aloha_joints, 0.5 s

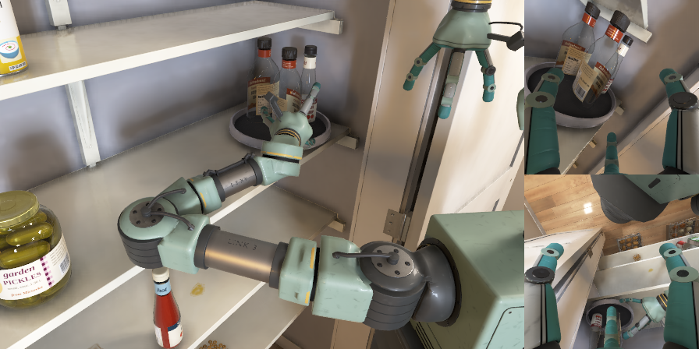R joints 149 5 -93 72 -85 138 113, 312 32 262, 0 0 -100, 0 100 0, 142, tips 0 -82 147, 71 41 147, -71 41 147. L joints 97 74 -83 136 33 -53 -117, 547 259 135, 95 -31 0, -15 -47 87, 142, tips 0 82 147, 71 -40 147, -71 -41 147. Torso joints 470. Camera -354 451 509, 85 -10 -51, -11 -99 2
[1.691, 1.296, -1.453, 2.376, 0.570, -0.917, -2.043, 1.00, 0.000, 0.082, 0.147, 0.071, -0.040, 0.147, -0.071, -0.041, 0.147, 2.606, 0.079, -1.618, 1.253, -1.488, 2.411, 1.973, 1.00, 0.000, -0.082, 0.147, 0.071, 0.041, 0.147, -0.071, 0.041, 0.147, 0.470]

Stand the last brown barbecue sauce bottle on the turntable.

done
